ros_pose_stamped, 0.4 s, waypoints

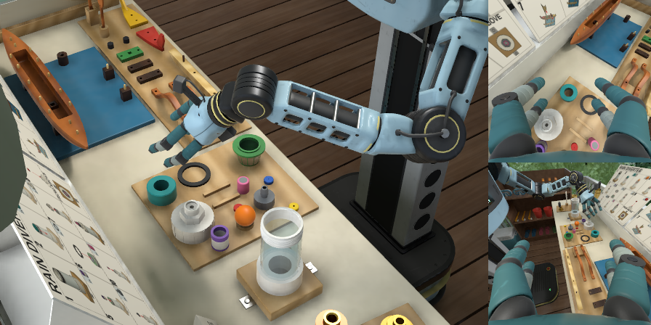R 335 -316 332, 20 89 -41, 97 -23 -2, 112, tips 19 -66 131, 19 66 131, -19 66 131, -19 -66 131. L 582 58 177, 39 -59 -70, -81 -58 4, 71, tips 19 44 131, 19 -43 131, -19 -43 131, -19 43 131. Base. Camera 1014 951 1080, -39 -60 -70, -84 55 0
right_pose: {position: {x: 0.3351, y: -0.3161, z: 0.3324}, orientation: {x: -0.662, y: -0.516, z: -0.420, w: 0.345}}
right_gripper: {position: 0.1117}
right_thumb: {thumb_x: 0.0186, thumb_y: -0.0659, thumb_z: 0.1312}
right_index: {index_x: 0.0186, index_y: 0.0657, index_z: 0.1312}
right_middle: {middle_x: -0.0186, middle_y: 0.0657, middle_z: 0.1312}
right_ring: {ring_x: -0.0186, ring_y: -0.0657, ring_z: 0.1312}
left_pose: {position: {x: 0.5817, y: 0.0581, z: 0.1765}, orientation: {x: 0.824, y: -0.415, z: 0.334, w: 0.192}}
left_gripper: {position: 0.0707}
left_thumb: {thumb_x: 0.0186, thumb_y: 0.0437, thumb_z: 0.1307}
left_index: {index_x: 0.0186, index_y: -0.0432, index_z: 0.1308}
left_middle: {middle_x: -0.0186, middle_y: -0.0432, middle_z: 0.1308}
left_ring: {ring_x: -0.0186, ring_y: 0.0433, ring_z: 0.1308}
base: {forward: 0.0000, left: 0.0000, turn_left: 0.000}

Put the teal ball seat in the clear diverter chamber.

right_pose: {position: {x: 0.3350, y: -0.3161, z: 0.3325}, orientation: {x: -0.662, y: -0.516, z: -0.421, w: 0.345}}
left_pose: {position: {x: 0.6071, y: 0.0176, z: 0.0859}, orientation: {x: 0.859, y: -0.373, z: 0.323, w: 0.139}}
left_gripper: {position: 0.0709}
left_thumb: {thumb_x: 0.0186, thumb_y: 0.0435, thumb_z: 0.1305}
left_index: {index_x: 0.0186, index_y: -0.0432, index_z: 0.1307}
left_middle: {middle_x: -0.0186, middle_y: -0.0432, middle_z: 0.1307}
left_ring: {ring_x: -0.0186, ring_y: 0.0432, ring_z: 0.1307}
